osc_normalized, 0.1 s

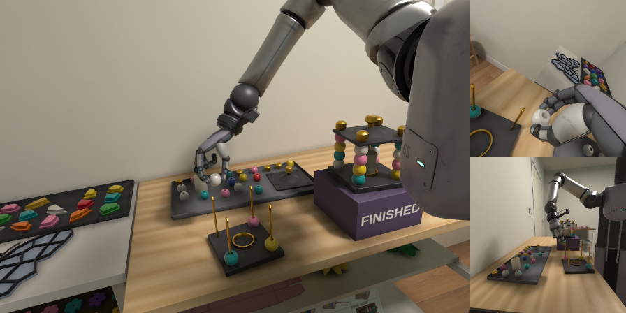R 438 -225 973, -12 31 -94, 93 37 0, 21, tips 13 22 104, 20 55 105, 5 56 105, -8 34 49. Base. Camera 255 316 1239, 22 -91 -36, -98 -20 -9

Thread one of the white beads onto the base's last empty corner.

[0.003, 0.033, -0.006, 0.000, 0.000, 0.000, 0.84, -0.006, 0.002, -0.002, 0.000, 0.000, 0.000, 0.000, 0.000, 0.000, 0.000, 0.000, 0.000, 0.000, 0.000, 0.000]
